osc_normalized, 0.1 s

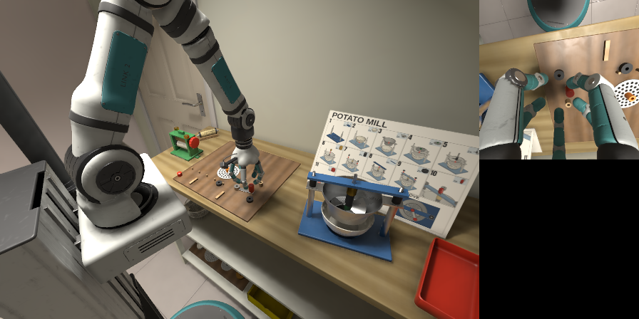R 453 75 1127, 0 -1 -100, 72 69 -1, 55, tips 0 -42 147, 31 -10 147, 19 27 147, -19 26 147, -31 -10 147. Base. Camera 96 -456 1650, 44 70 -56, 81 -58 -10

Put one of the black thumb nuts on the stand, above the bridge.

[-0.002, 0.001, -0.082, 0.000, 0.000, 0.000, 0.42, 0.000, 0.006, -0.003, 0.000, 0.000, 0.000, 0.000, 0.000, 0.000, 0.000, 0.000, 0.000, 0.000, 0.000, 0.000, 0.000, 0.000, 0.000]
